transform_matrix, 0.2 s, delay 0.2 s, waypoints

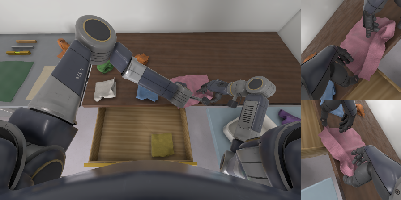R 408 -307 834, 0 0 -100, 73 69 0, 58, tips 15 17 124, 21 105 124, 4 76 125, -12 77 122, -27 79 109. L 406 -151 833, 0 0 -100, -96 29 0, 44, tips 15 -17 124, 21 -77 125, 4 -77 125, -12 -77 122, -28 -79 109. Base. Head 0 63. Camera 96 -2 1415, 45 0 -89, 0 -100 0
right matrix: -0.688 0.726 0.002 0.408 0.726 0.688 -0.002 -0.307 -0.002 0.000 -1.000 0.834; gripper: 0.058; thumb: 0.015 0.017 0.124; index: 0.021 0.105 0.124; middle: 0.004 0.076 0.125; ring: -0.012 0.077 0.122; little: -0.027 0.079 0.109
left matrix: -0.288 -0.958 0.000 0.406 -0.958 0.288 -0.003 -0.151 0.003 -0.001 -1.000 0.833; gripper: 0.044; thumb: 0.015 -0.017 0.124; index: 0.021 -0.077 0.125; middle: 0.004 -0.077 0.125; ring: -0.012 -0.077 0.122; little: -0.028 -0.079 0.109
base: 0.000 0.000 0.000
head: 0.001 1.101

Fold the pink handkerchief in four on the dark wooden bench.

right matrix: -0.688 0.726 0.000 0.415 0.726 0.688 -0.001 -0.303 -0.001 -0.001 -1.000 0.856; thumb: 0.015 0.017 0.125; index: 0.021 0.106 0.124; ring: -0.013 0.076 0.122
left matrix: -0.288 -0.958 0.000 0.409 -0.958 0.288 -0.002 -0.150 0.002 -0.001 -1.000 0.857; thumb: 0.015 -0.018 0.124; little: -0.027 -0.079 0.110
head: 0.000 1.101
